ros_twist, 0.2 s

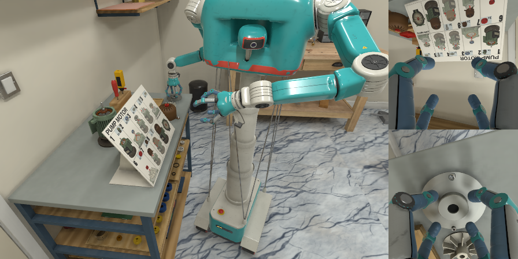R -135 -544 852, 0 -1 -100, 62 78 -1, 58, tips 0 -36 123, 36 0 123, 0 36 123, -36 0 123. L 415 -54 1132, 1 -91 -42, 71 30 -63, 70, tips 0 42 123, 42 0 123, 0 -42 123, -42 0 123. Base. Camera 1059 257 1528, -73 -40 -56, -46 89 -3

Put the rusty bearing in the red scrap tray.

right_twist: {linear: {x: 0.000, y: -0.001, z: 0.161}, angular: {x: 0.00, y: 0.00, z: 0.00}}
right_gripper: {position: 0.058}
right_thumb: {thumb_x: 0.000, thumb_y: 0.008, thumb_z: 0.000}
right_index: {index_x: -0.008, index_y: 0.000, index_z: 0.000}
right_middle: {middle_x: 0.000, middle_y: -0.010, middle_z: 0.000}
right_ring: {ring_x: 0.007, ring_y: 0.000, ring_z: 0.000}
left_twist: {linear: {x: 0.000, y: 0.000, z: 0.000}, angular: {x: 0.00, y: 0.00, z: 0.00}}
left_gripper: {position: 0.070}
left_thumb: {thumb_x: 0.000, thumb_y: 0.000, thumb_z: 0.000}
left_index: {index_x: 0.000, index_y: 0.000, index_z: 0.000}
left_middle: {middle_x: 0.000, middle_y: 0.000, middle_z: 0.000}
left_ring: {ring_x: 0.000, ring_y: 0.000, ring_z: 0.000}
cmd_vel: {linear: {x: 0.000, y: 0.000}, angular: {z: 0.00}}
